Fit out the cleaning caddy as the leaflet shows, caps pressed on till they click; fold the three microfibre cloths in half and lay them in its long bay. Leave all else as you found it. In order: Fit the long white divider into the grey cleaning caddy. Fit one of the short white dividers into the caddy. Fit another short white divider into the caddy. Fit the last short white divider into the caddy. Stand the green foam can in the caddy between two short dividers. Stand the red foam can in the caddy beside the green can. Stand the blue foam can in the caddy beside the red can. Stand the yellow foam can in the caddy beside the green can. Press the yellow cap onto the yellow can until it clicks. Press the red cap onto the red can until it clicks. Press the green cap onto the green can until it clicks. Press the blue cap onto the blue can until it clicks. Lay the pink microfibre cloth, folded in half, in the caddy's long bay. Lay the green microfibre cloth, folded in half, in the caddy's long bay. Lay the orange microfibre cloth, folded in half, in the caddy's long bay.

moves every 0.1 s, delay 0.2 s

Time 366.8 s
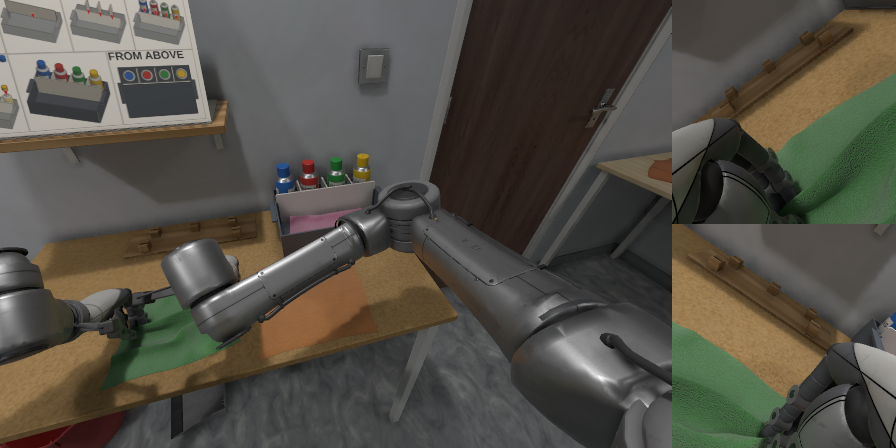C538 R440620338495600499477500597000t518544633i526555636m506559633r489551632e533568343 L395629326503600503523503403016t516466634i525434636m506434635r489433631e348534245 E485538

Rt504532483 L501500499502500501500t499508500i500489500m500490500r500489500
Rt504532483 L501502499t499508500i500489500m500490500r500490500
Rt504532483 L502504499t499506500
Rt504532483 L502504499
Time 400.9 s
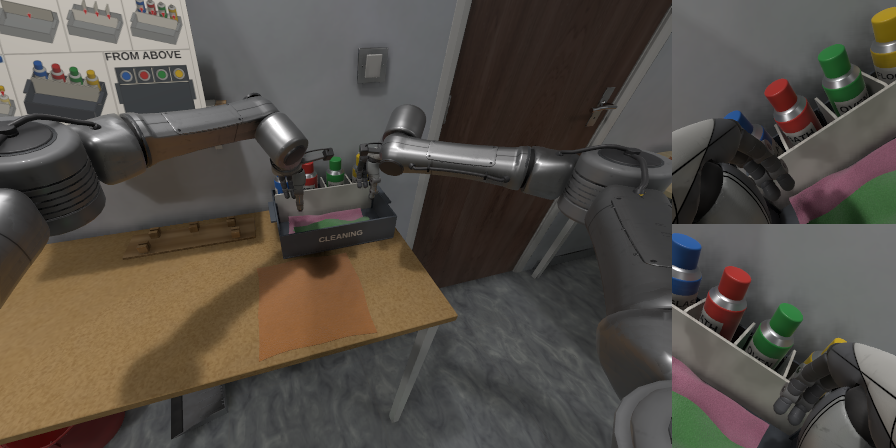C538 R522598415494600498474500597047t513519634i525583635m506582635r488583631e601549333 L475598402507600502526500404047t513481634i525418635m507417635r489417632e418533313 E485538

hold
R499499497t500499500m500501500r500501500 L500499498
R500499494i500501500 L501499494t500501500i500499500m500499500r500499500
R502499490t500498500i500502500m500502500r500502500 L502499490t500502500i500498500m500498500r500498500
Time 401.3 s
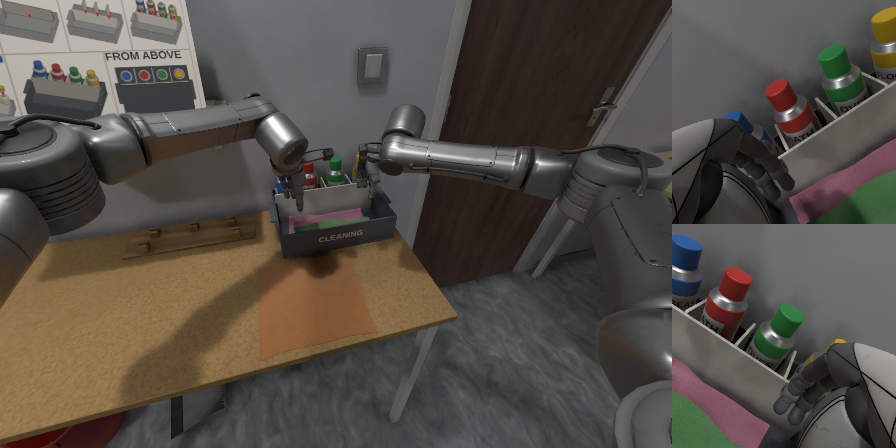C538 R522598414494600498474500596048t513519634i525583635m506583635r488583631e601549333 L476598401507600502526500404047t513481634i525418635m507417635r489417631e418533313 E485538

R503499485r500502500 L503498485t500502500i500498500m500498500r500497500
R504499481t500498500m500502500 L504498481r500498500
R505498478t500497500i500503500m500503500r500503500 L505499478t500503500i500497500m500497500r500497500
R506498477500500500500t500498500i500502500m500501500r500501500 L506499477t500502500i500499500m500499500r500499500
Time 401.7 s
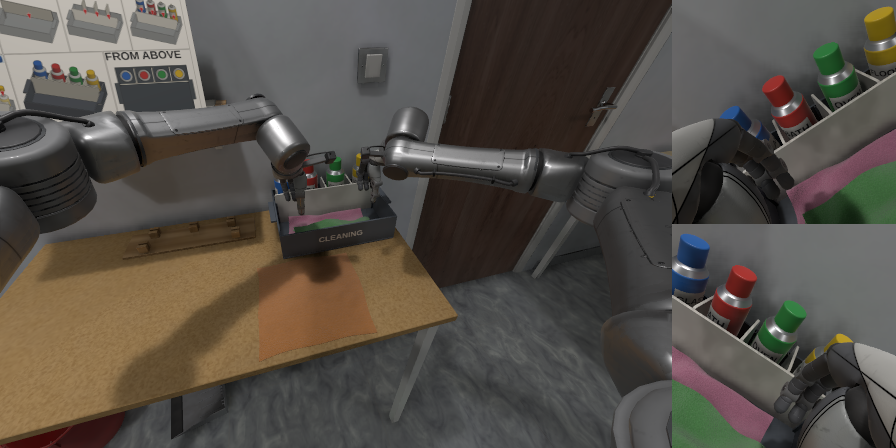C538 R523598408494600498474500597051t513517634i525584635m506585635r488585631e605549331 L477598395507600502526501404051t513483634i525416635m507415635r488415631e415531312 E485538

R506499479t500497500i500503500m500503500r500503500 L505499479t499503500i500497500m500497500r500497500
R504499482m500501500r500501500 L504499482t500501500i500499500m500499500r500499500
R502499486t500498500i500502500m500502500r500502500 L503500486t500503500i500497500m500498500r500498500
R501500489 L502499489
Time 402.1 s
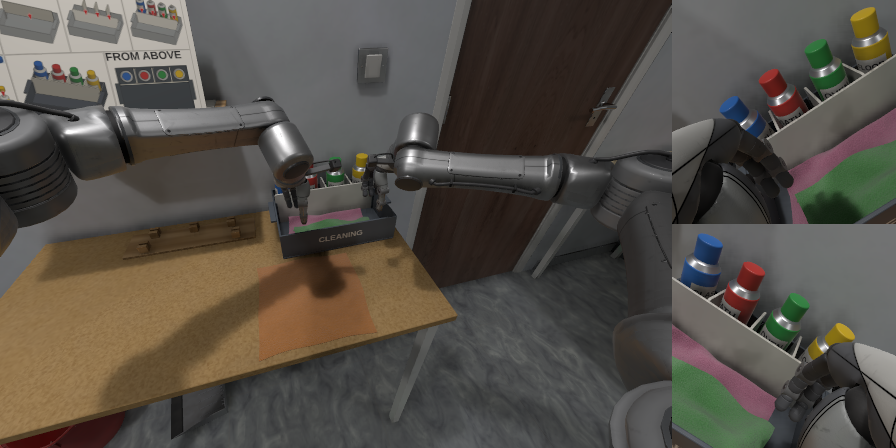C538 R526598401494600499474499597057t513514634i525587635m506587635r488588631e611548327 L479598388507600503526501404056t513485634i525413635m507413635r488412631e413528311 E485538

R501499494t500499500 L500499494
Rr500501500 L499499497m500499500r500499500
R499499499500500500500
hold
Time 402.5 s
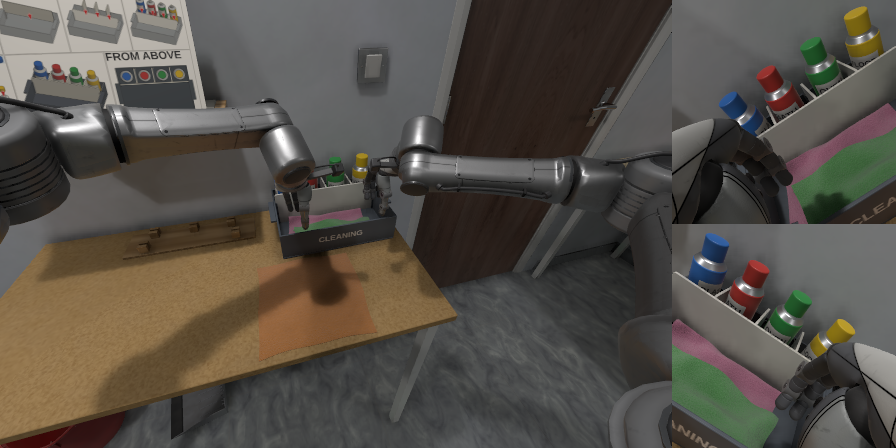C538 R526598398494600498474500597059t512513634i525588635m506588635r488589631e612548326 L480598385507600502526500404060t512487634i525411635m507412635r488411631e412528311 E485538

R499499498m500501500 L499499498
R498500494 L498500494
R496501490t500499500i500502500m500502500r500501500 L496501489t500501500i500499500m500499500r500499500
R493502484 L494503482501500501500
R491503480501500500500t500498500r500502500 L492504477i500499500m500498500r500498500
